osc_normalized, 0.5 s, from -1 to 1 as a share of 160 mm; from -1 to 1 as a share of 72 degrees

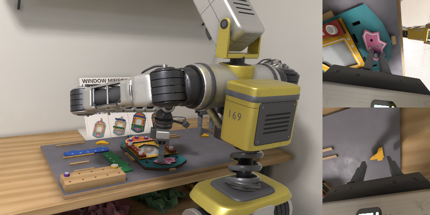R 504 -298 62, 0 0 -100, 0 -100 0, 58. L 294 73 48, 0 0 -100, -86 50 0, 16. Base. Camera -610 630 509, 83 -50 -25, -50 -86 7

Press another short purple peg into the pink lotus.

[0.000, 0.000, 0.000, 0.000, 0.000, 0.000, -0.05, 0.005, -0.001, -0.039, 0.000, 0.000, 0.000, 1.00, 0.000, 0.000, 0.000]
